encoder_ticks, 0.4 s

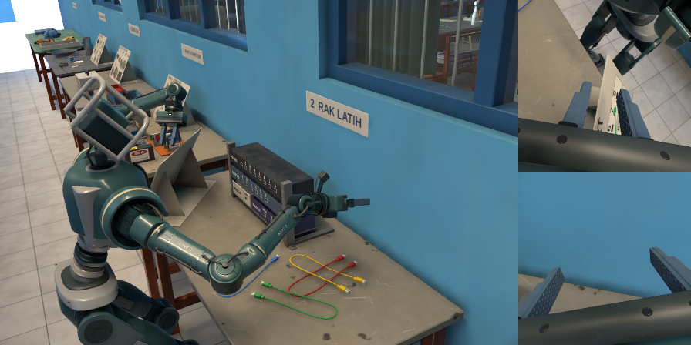R joints 53 59 -38 88 48 -36 2, 676 -407 1010, 96 7 -28, 16 -93 33, 110. L joints 127 63 -103 99 152 -109 -85, 320 246 1100, -46 -45 -76, -70 71 1, 34. Torso joints 298. Base. Camera -209 -1471 1742, 43 81 -41, 87 -50 -7
2654,2718,1615,3046,2595,1636,2072,110,3494,2766,874,3176,3778,812,1084,34,298,0,0,2048

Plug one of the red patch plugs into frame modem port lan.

2736,2676,1548,2991,2705,1397,2123,110,3495,2766,875,3176,3779,811,1085,34,297,0,0,2048
